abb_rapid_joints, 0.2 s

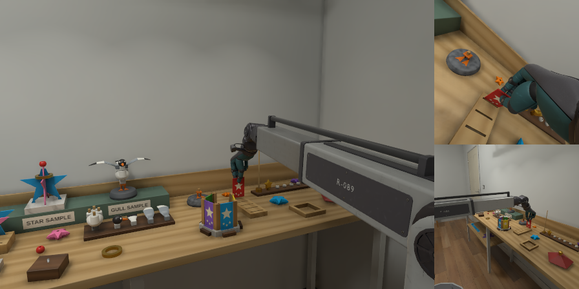R joints 22 94 268 7 -57 -12, 855 -285 901, 0 0 -100, 98 -20 0, 0, tips 15 40 121, 24 53 121, 6 54 122, -9 30 73, -16 31 63. Torso joints 555. Base. Camera -6 426 1216, 81 -57 -15, -58 -81 -2
MoveAbsJ [21.8,93.6,267.7,7.5,-57.2,-12.3], vmax, fine, tool0;
g_MoveTo 0.0;
Set_thumb [15.1,40.0,121.3];
Set_index [23.7,53.1,120.6];
Set_middle [6.3,53.6,122.5];
Set_ring [-8.5,29.6,72.6];
Set_little [-16.3,31.0,62.8];
Set_torso [554.5];
Set_base [0.0,0.0,0.0];

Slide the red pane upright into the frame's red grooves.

MoveAbsJ [21.4,96.7,267.5,5.7,-60.5,-10.2], vmax, fine, tool0;
g_MoveTo 0.4;
Set_thumb [16.5,54.0,115.6];
Set_index [21.9,45.9,117.9];
Set_middle [5.3,46.1,118.7];
Set_ring [-8.5,28.6,68.6];
Set_little [-16.3,30.0,58.8];
Set_base [-0.2,0.2,0.0];
